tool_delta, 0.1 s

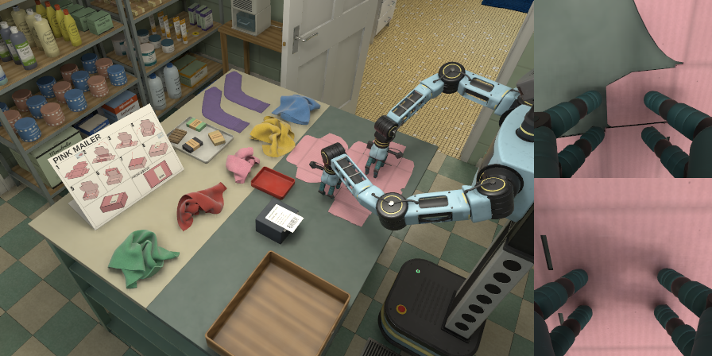R 458 1216 1206, 0 100 0, -52 0 -85, 58, tips 19 -37 131, 19 37 131, -19 37 131, -19 -37 131. L 260 1204 1074, 10 99 14, 51 -17 84, 35, tips 19 25 131, 19 -26 131, -19 -25 131, -19 25 131. Base. Camera 1233, 1 73 69, 100 -1 0

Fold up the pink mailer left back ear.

R501499507500500500499t500500500i500500500m500500500r500500501 L501503514499501500499t500500500i500500500m500500500r500500500 B500500500
